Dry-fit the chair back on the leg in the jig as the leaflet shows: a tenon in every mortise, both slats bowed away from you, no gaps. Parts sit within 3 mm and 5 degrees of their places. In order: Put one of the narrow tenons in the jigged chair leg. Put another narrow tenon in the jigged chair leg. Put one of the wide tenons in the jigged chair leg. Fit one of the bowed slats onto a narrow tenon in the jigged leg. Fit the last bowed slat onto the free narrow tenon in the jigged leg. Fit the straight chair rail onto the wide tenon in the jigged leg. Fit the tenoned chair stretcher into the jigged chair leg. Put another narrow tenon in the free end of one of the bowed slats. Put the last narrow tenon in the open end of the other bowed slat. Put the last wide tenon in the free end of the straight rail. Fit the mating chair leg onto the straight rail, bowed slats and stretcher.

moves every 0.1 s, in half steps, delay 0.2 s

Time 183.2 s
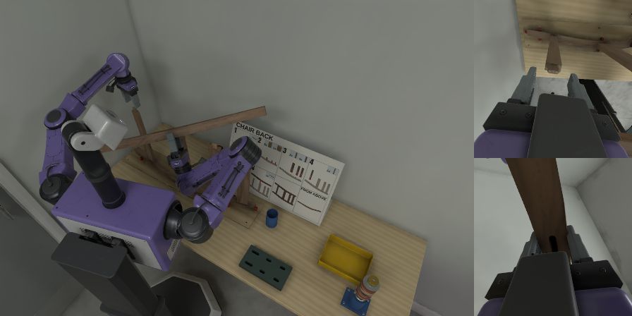C549 R433715467480417552491449415048e505706425 L371735539500600500577500437058e326701471

R507498491505500504500e515520492 L560440448500522500500
Re502510499 L576432422495532496500
L584434403489540495504
L588440388480546490500
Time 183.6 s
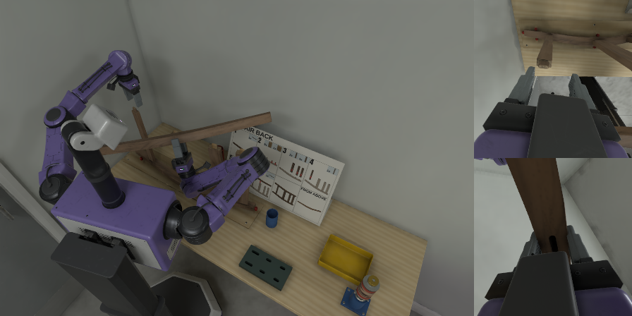C549 R435716464481414548493453412048e509710423 L377729534500600500573500432063e328698470

L590442380475550487503
L591446376470552481500e528470496
L589446376469552479504e530476496
L590448374467552476500e534486499
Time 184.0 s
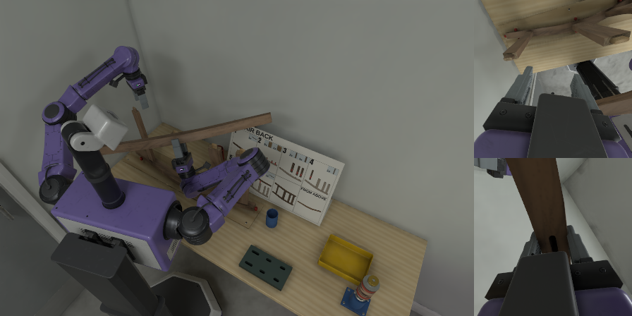C549 R436716464482414547493453412048e509710423 L392718517504600491553490416070e331691468

L590448374468550472500e535490500
L590452372471546471500e535496502
L588458373473540472500e532500503
L579472383478534475500e531512509
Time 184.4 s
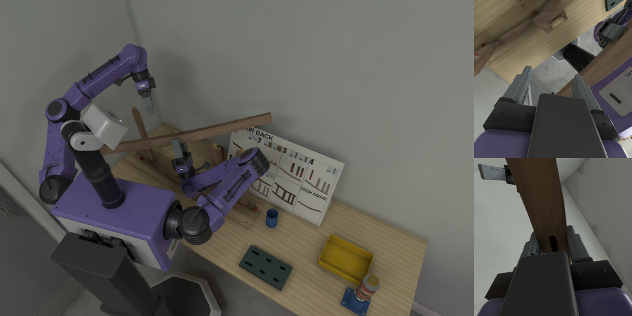C549 R436716464482414547493453412048e509710423 L409708493512594469519467408074e338687468

L569488397483526481500e526518510
L545504428489516487500e516522511
L524512459
L509510484
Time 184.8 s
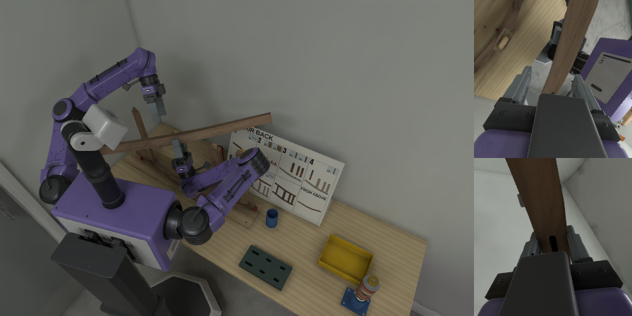C549 R436716464482414547493453412048e509710423 L421704475516588456498456410074e341689469

hold
hold
hold
hold
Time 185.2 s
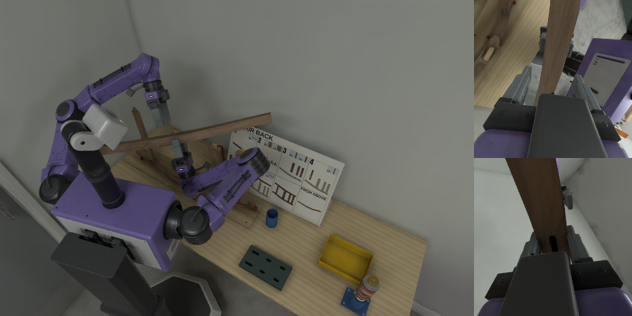C549 R436716464482414547493453412048e509710423 L425706470518587453493454412074e342691470

L503518488
L507538477498500499500
L509550469
L510548472e491534510
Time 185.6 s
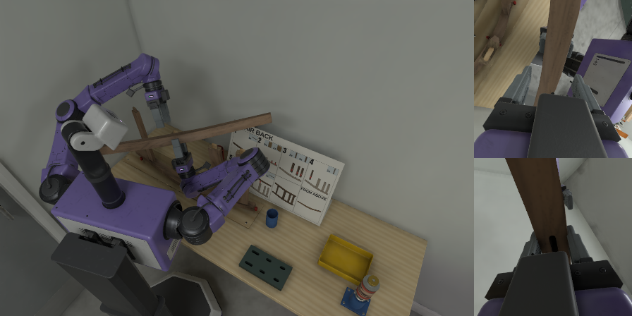C549 R436716464482414547493453412048e509710423 L425707469518587453493454412074e341692470

L510542474e495534509
L508536477
L506532479
L505530483
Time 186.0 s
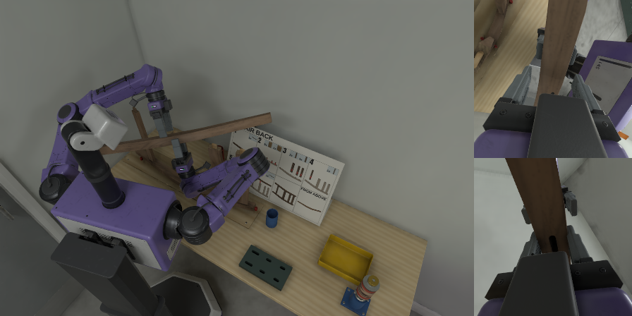C549 R436716464482414547493453412048e509710423 L427715465518586453493453412074e341697472

L504520487
hold
hold
hold
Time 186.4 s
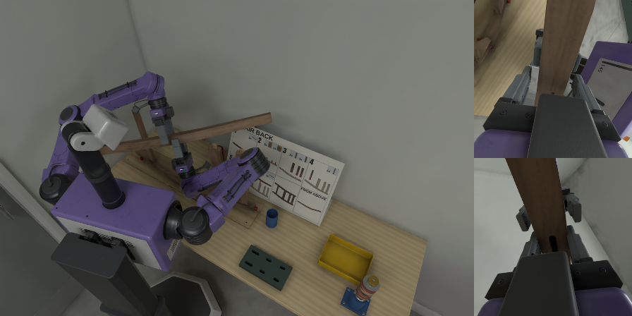C549 R436716464482414547493453412048e509710423 L428720462518586452493453412074e340700473

L499500498500500500460
L498500499500500500460
L498500499500500500460
L501498498500500500460
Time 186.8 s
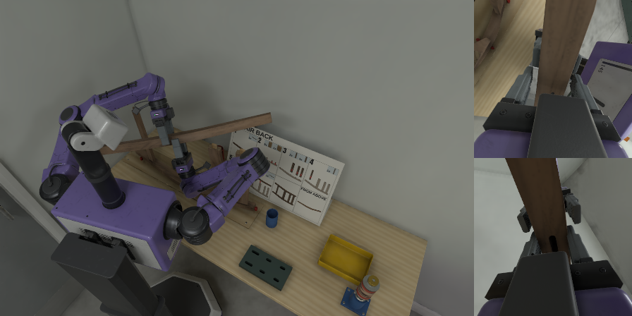C549 R436716464482414547493453412048e509710423 L428720462518586452493453412047e340700473

L501498498500500500490
L501498498500500500490
L499500498500500500490
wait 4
L501498498
hold
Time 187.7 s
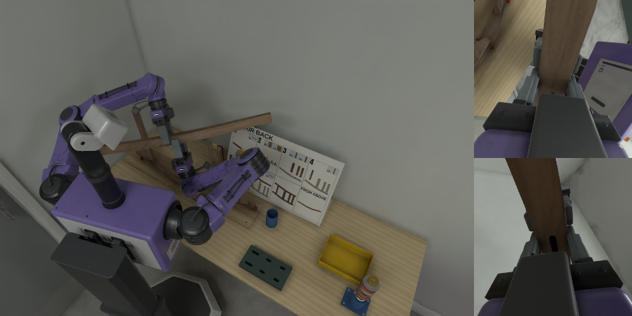C549 R436716464482414547493453412048e509710423 L428720462518586453493453412048e340700473

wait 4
L499498498
hold
hold
R500498500502500501526
hold
hold
hold
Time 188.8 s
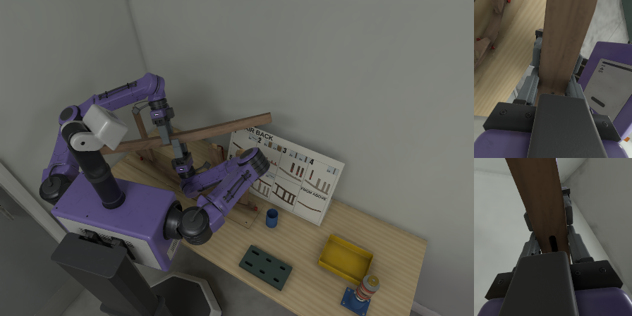C549 R436716464482413547493454412074e509710423 L428721462517586452493453412048e340700473

hold
R499500498
R500508492
R504526485
R510544474
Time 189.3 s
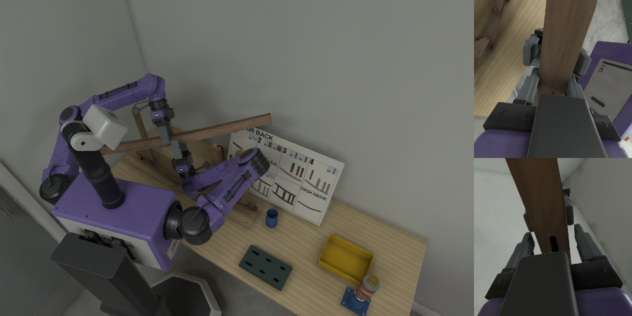C549 R436716464482413546493454411074e509711423 L428721462517586452493453412048e340700473

R513558468e525574478 L501496498
R512560464 L500496500501500498500
R511556468 L499496502
R509542476501506496500 L495496509504502499500
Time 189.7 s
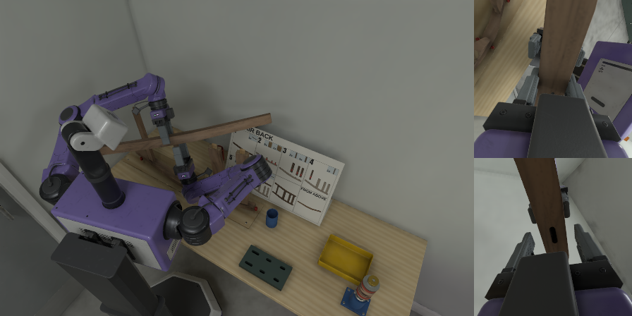C549 R437723460482413547493454412074e511717422 L428721462518586452493453412048e340700473

R507526483502514492500 L493498517506504500500
R510518486507532483500 L490498526511508499500
R515516483510552472500 L490498535513510497500
R521520479515572461500 L490498541519514499500
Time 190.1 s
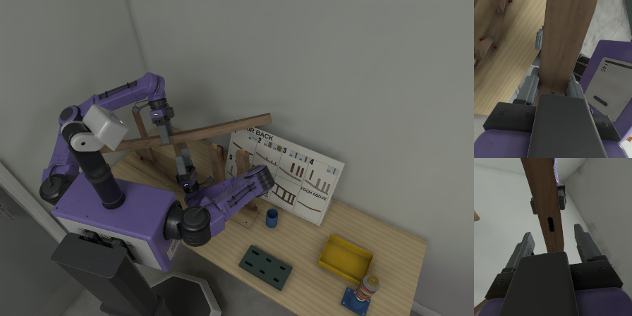C549 R439731456482413547484455412074e515728417 L427721464516588455491455411048e340700472

R522522475517586453500 L491496547521516500500
R524524475520594450500 L490494551522518502500e515494500
R523524477522598446500 L489494553523518500500e515494500
R521524479522600446500 L490496551523518500500e513494499
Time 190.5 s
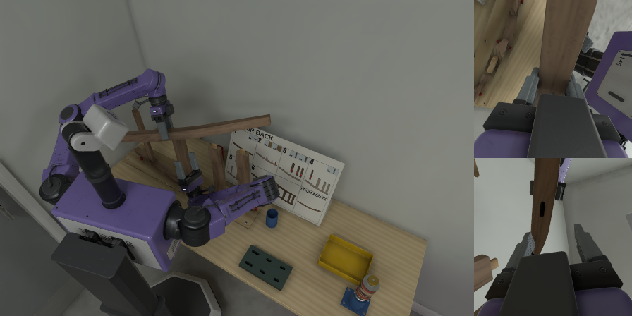C549 R443734452483414547436474428074e520735409 L425721472512592464482466408048e342698472

R519522478520600445500 L490496551525518501500e511494499
R519522478520600445500 L490494551524518503500
R521522479516600442500 L490494551524518505500
R522522481514602442500 L492494552522520504500
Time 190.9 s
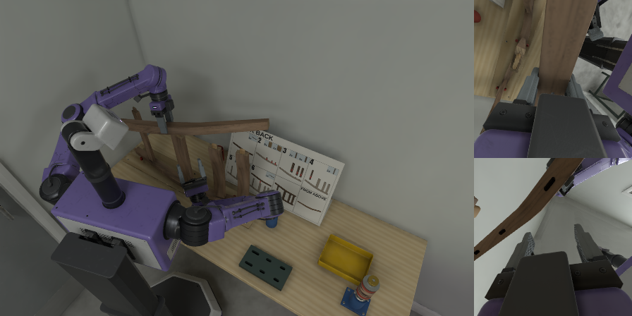C549 R446738449483414547403507477074e523742399 L423721482507597476471479407048e344697472

R521522485511600441500 L492496552522520504500e512486495
R520522489509600440500 L492496552522520504500e508482494
R519524491507598438500 L489496555521518506500e508476492
R521524493506596435500 L489498555521518506500
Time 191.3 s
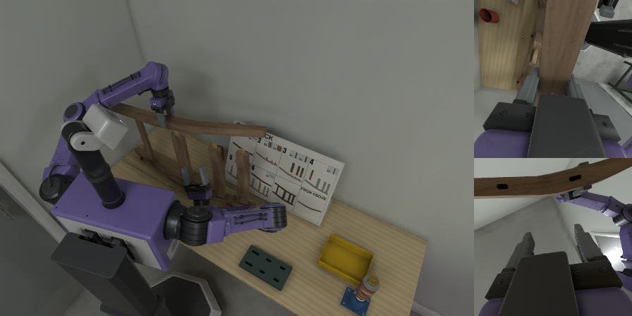C549 R450742446482416551412537530074e525745391 L422721490502599486460488409048e346696472

R522524496506594435500 L488502557521518506500
R523524500504594433500 L490512549517514505500e504498499
R522524504503592430500 L495522532512510503500
R521524508502590426500 L498526516
